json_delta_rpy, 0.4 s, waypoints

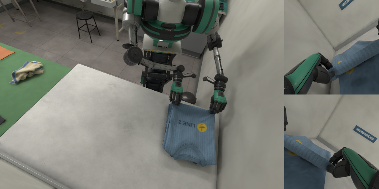R 396 125 142, 53 3 -85, 84 -13 52, 3, tips 20 41 124, 21 60 126, 4 57 125, -12 51 122, -27 53 109. L 431 338 144, 50 -13 -85, -85 13 -52, 1, tips 14 -43 122, 16 -61 126, 4 -59 126, -12 -52 122, -27 -53 109. Base. Camera 878 -121 856, -59 1 -81, -8 99 7

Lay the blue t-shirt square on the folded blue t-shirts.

{"right": {"position": {"x": -2.3, "y": -1.0, "z": -3.5}, "grip": 0.00, "thumb": {"thumb_x": -2.9, "thumb_y": 14.3, "thumb_z": -5.3}, "index": {"index_x": -0.2, "index_y": -12.1, "index_z": -3.8}, "middle": {"middle_x": 0.2, "middle_y": -6.4, "middle_z": -2.7}, "ring": {"ring_x": 0.4, "ring_y": 0.8, "ring_z": -0.4}, "little": {"little_x": 0.1, "little_y": 0.9, "little_z": 0.0}}, "left": {"position": {"x": -1.7, "y": 1.1, "z": -4.1}, "rotation": {"roll": -0.1, "pitch": -1.4, "yaw": 0.5}, "grip": 0.00, "thumb": {"thumb_x": 5.7, "thumb_y": -27.9, "thumb_z": -14.8}, "index": {"index_x": 3.5, "index_y": 20.4, "index_z": -8.5}, "middle": {"middle_x": 0.6, "middle_y": 10.9, "middle_z": -5.6}, "ring": {"ring_x": 0.2, "ring_y": 0.2, "ring_z": -0.5}, "little": {"little_x": 0.2, "little_y": -0.9, "little_z": 0.0}}, "base": {"forward": 0.0, "left": 0.1, "turn_left": 0.0}}
